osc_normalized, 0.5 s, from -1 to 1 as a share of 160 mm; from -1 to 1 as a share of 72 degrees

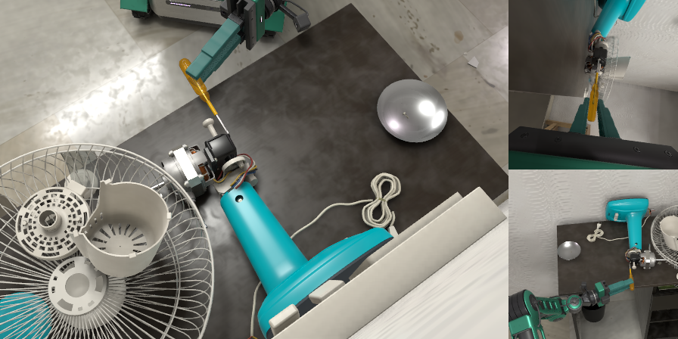R 944 187 51, 89 -45 -4, 4 -1 100, 20. Camera 1404 372 901, -34 -6 -94, -17 98 0

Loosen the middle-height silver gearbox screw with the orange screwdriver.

[0.009, -0.031, 0.016, 0.211, 0.171, -0.012, 1.00]
